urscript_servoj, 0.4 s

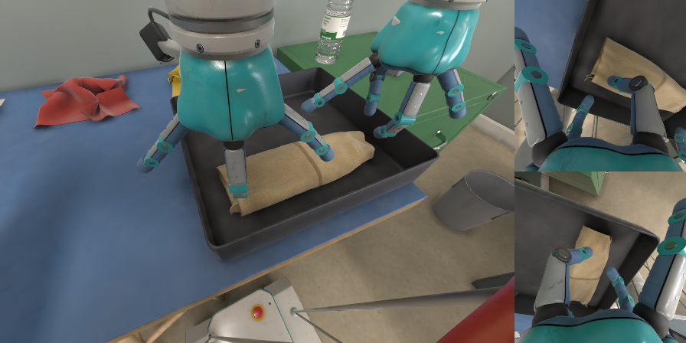R joints 53 76 -72 141 71 -79 -72, 277 -282 83, 0 0 -100, -87 49 0, 33, tips 0 -23 123, 98 0 106, 0 23 123, -99 0 106. L joints 76 5 -78 98 -108 90 86, 280 -76 80, 1 0 -100, 93 -36 1, 33, tips 0 23 123, 98 0 107, 0 -23 123, -97 0 107. Torso joints 465. Base. Head -26 52. Camera 144 -33 251, 56 -27 -78, -44 -90 0
servoj([0.9326, 1.3242, -1.2486, 2.4668, 1.2321, -1.3726, -1.2540]) # right
rq_move(188) # right
set_thumb([0.000, -0.023, 0.123]) # right
set_index([0.098, 0.000, 0.106]) # right
set_middle([0.000, 0.023, 0.123]) # right
set_ring([-0.099, 0.000, 0.106]) # right
servoj([1.3322, 0.0891, -1.3630, 1.7191, -1.8888, 1.5743, 1.4997]) # left
rq_move(189) # left
set_thumb([0.000, 0.023, 0.123]) # left
set_index([0.098, 0.000, 0.107]) # left
set_middle([0.000, -0.023, 0.123]) # left
set_ring([-0.097, 0.000, 0.107]) # left
set_torso([0.465])
set_base([0.000, 0.000, 0.0000])
set_head([-0.4501, 0.9007])

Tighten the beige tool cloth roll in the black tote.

servoj([0.9915, 1.3545, -1.2027, 2.4805, 1.3350, -1.4002, -1.2675]) # right
servoj([1.3708, 0.1134, -1.3113, 1.7456, -1.8392, 1.6132, 1.5010]) # left
rq_move(188) # left
set_index([0.099, 0.000, 0.106]) # left
set_ring([-0.098, 0.000, 0.106]) # left
set_base([0.000, 0.000, 0.0002])
